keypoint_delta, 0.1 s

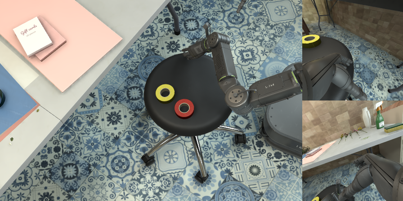R 173 1463 1134, -74 49 -47, -51 5 86, 81, tips 13 -10 103, 18 89 104, 3 90 105, -11 90 102, -24 88 86. L 13 1707 1100, -10 74 67, 86 -27 42, 81, tips 13 11 103, 18 -89 104, 3 -90 105, -12 -86 103, -24 -88 86. Camera 2308, -9 90 44, 99 10 0

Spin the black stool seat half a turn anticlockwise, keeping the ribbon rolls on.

R499500500500501499500500499 L501465491506487507503491517t500500500m500500500r494492498l500500500
